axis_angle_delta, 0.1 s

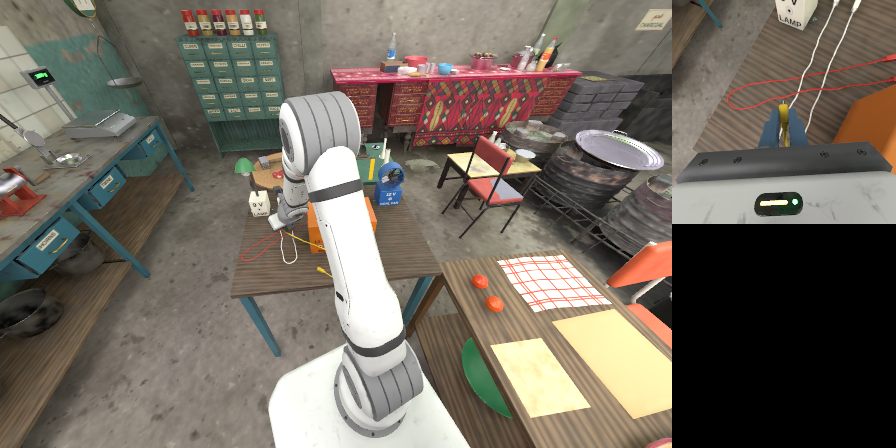R 636 50 139, 52 20 -83, 26 -96 -7, 12. Base. Camera -2 116 757, 64 -30 -70, -42 -91 0

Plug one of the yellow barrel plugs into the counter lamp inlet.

position: 4.0 2.0 -0.5; rotation: -0.24 -0.15 -0.96 8.3; gripper: 0.0
base: 0.0 0.0 0.0
